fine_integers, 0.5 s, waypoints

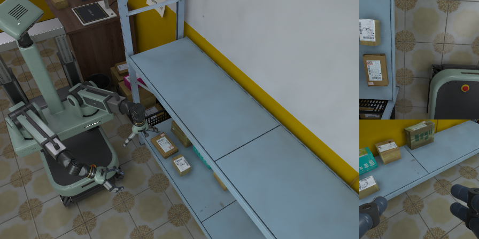R 629 138 474, 41 71 -57, 87 -50 0, 72, tips 0 -45 146, 12 44 146, -12 44 146. L 481 339 520, 0 0 -100, 0 -100 0, 126, tips 0 102 126, 12 -102 129, -12 -102 129. Camera 1366 13 1807, -54 35 -77, 53 85 2
62921,13779,47371,-21089,-12188,-10970,7170,0,-4511,14574,1151,4369,14649,-1151,4369,14650,48070,33944,52043,31403,-2,-2,12610,0,10156,12572,1152,-10225,12878,-1151,-10225,12878

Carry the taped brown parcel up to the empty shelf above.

62945,13772,33998,-21086,-12187,-10965,7202,0,-4538,14575,1151,4404,14678,-1151,4404,14678,48076,33900,38676,31409,6,0,12610,0,10174,12553,1152,-10256,12850,-1151,-10256,12851
